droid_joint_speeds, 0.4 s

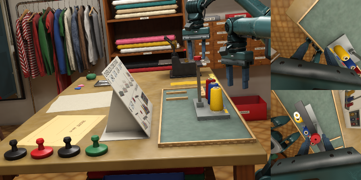R joints 138 12 -128 93 -41 71 158, 435 -45 252, 0 0 -100, 98 -20 0, 42. L joints 109 56 -97 134 -76 89 -67, 313 189 176, 0 1 -100, 59 -81 -1, 60. Torso joints 429. Base. Camera 538 1387 476, 12 -96 -24, -99 -10 -10

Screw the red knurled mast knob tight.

[-0.29, 0.18, 0.39, 0.00, -0.38, 0.24, -1.76, 0.62, 0.00, 0.00, 0.00, 0.00, 0.00, 0.00, 0.00, 0.46, 0.000, 0.000, 0.000, 0.000]
